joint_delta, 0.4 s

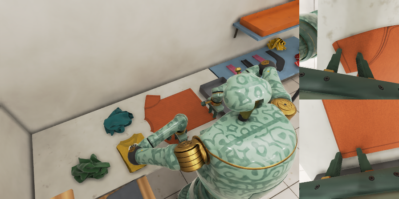R joints 101 41 -120 122 -126 77 -27, 383 -175 836, 0 0 -100, 100 0 0, 36. L joints 51 39 -71 134 101 -130 42, 308 134 837, 1 -1 -100, 100 0 1, 36. Torso joints 298. Base. Camera -184 482 1914, 62 -23 -75, -42 -91 -6

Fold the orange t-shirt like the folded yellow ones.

R490497497493492493502500 L486499502493481507487500 B500500500
